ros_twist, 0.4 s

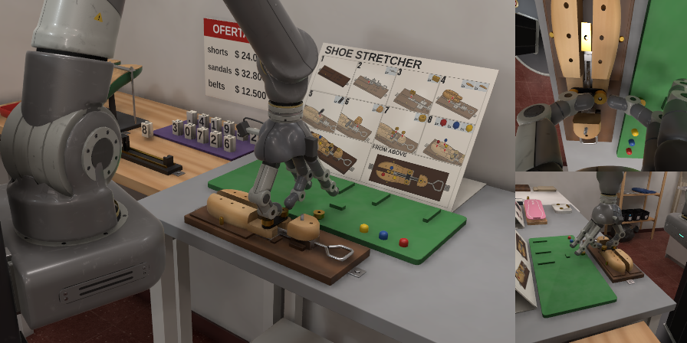R 453 45 51, 0 0 -100, 96 27 0, 19, tips 0 -23 157, 30 116 164, 0 20 160, -30 119 162. Camera -159 -745 547, 53 75 -39, 82 -57 1

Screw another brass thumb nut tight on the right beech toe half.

twist: {linear: {x: -0.003, y: 0.002, z: 0.000}, angular: {x: 0.01, y: 0.00, z: 1.60}}
gripper: {position: 0.020}
thumb: {thumb_x: 0.000, thumb_y: 0.000, thumb_z: 0.000}
index: {index_x: 0.000, index_y: 0.008, index_z: -0.007}
middle: {middle_x: 0.000, middle_y: 0.000, middle_z: 0.000}
ring: {ring_x: 0.000, ring_y: -0.007, ring_z: 0.007}
